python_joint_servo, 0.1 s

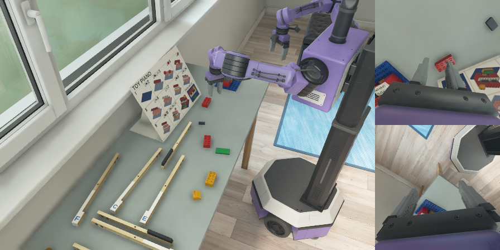R joints 111 65 76 134 -47 -105 40, 367 -196 901, 0 0 -100, -88 48 0, 94. L joints 116 44 50 104 -55 -76 44, 501 212 816, 1 -1 -100, 47 88 0, 40. Torso joints 660. Base. Camera -211 1339 1763, 47 -59 -66, -79 -61 -1
right.servo_j([1.931, 1.127, 1.320, 2.335, -0.828, -1.839, 0.694])
right.gripper.move(0.094)
left.servo_j([2.028, 0.767, 0.864, 1.815, -0.954, -1.333, 0.768])
left.gripper.move(0.040)
torso.move(0.660)
base.move(0.000, 0.000, 0.000)

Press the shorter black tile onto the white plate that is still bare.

right.servo_j([1.932, 1.126, 1.320, 2.335, -0.827, -1.840, 0.696])
left.servo_j([2.058, 1.021, 0.828, 1.880, -1.020, -1.413, 0.429])
